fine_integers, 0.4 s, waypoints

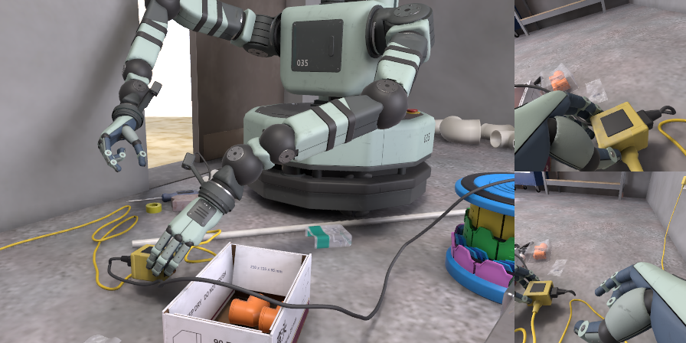R 615 -128 186, 8 70 -71, 99 -15 -3, 24, tips 12 14 104, 13 65 106, 5 36 62, -8 34 55. L 690 52 70, 21 -50 -84, -92 -39 0, 39, tips 8 -18 104, 18 -69 106, 3 -70 108, -11 -60 102. Camera 1106 563 382, -77 -59 -25, -61 79 1
61467,-12754,18565,-19110,-16201,-7549,2448,1235,1366,10438,1277,6501,10563,520,3648,6211,-845,3418,5499,68952,5185,6980,22848,-15217,6829,3937,760,-1779,10439,1826,-6920,10559,346,-7033,10793,-1077,-5968,10230

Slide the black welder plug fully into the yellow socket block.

61478,-12756,18519,-19101,-16202,-7526,2476,1132,1281,10452,1280,6506,10562,520,3695,6183,-848,3417,5509,69033,5112,6466,23439,-14636,6977,2366,1628,-5819,8604,1679,-5233,10238,342,-4351,9981,-1073,-5955,10229
